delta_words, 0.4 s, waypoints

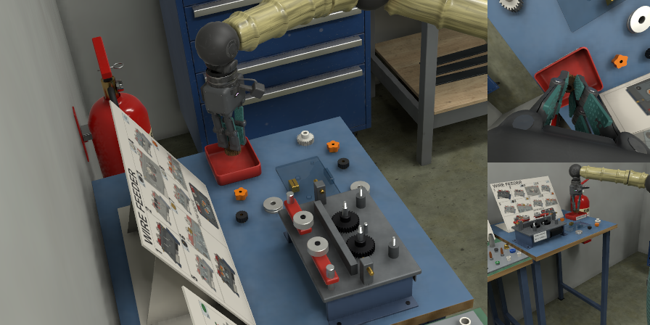R -129 935 1302, 0 100 0, -48 0 -88, 13. Camera 1009, -7 61 79, 99 11 0

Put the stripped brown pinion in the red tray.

R down 4 near 1 tipaway 0 close 13
